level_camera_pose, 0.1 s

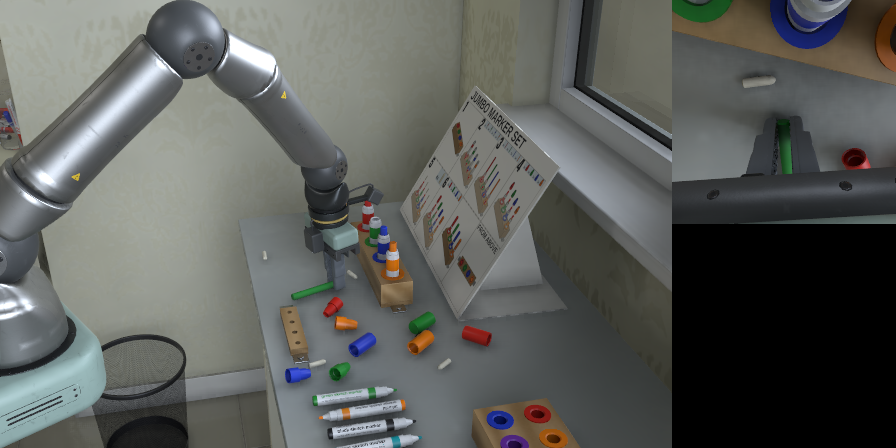R -17 746 1240, 7 100 4, 50 0 -87, 10. Base. Camera 763, -1 46 89, 100 2 0
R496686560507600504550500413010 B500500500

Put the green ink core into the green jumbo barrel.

R496681561517598509550499413000
